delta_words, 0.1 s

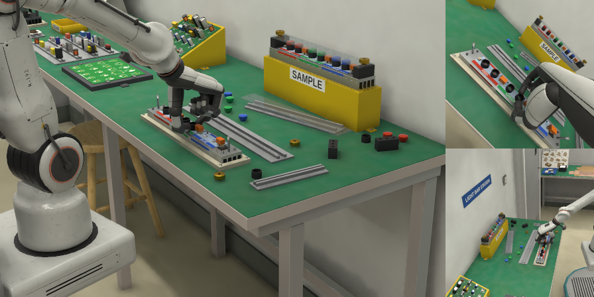R -87 659 1655, 2 100 3, 69 -4 72, 10, tips 25 44 155, 26 87 157, 9 64 89, -14 61 79, -31 59 72. Base. Camera 688, -1 39 92, 100 3 0

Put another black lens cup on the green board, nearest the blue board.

R right 0 open 4t500497500i499503500m500500500r500500500l501500500 B500500500
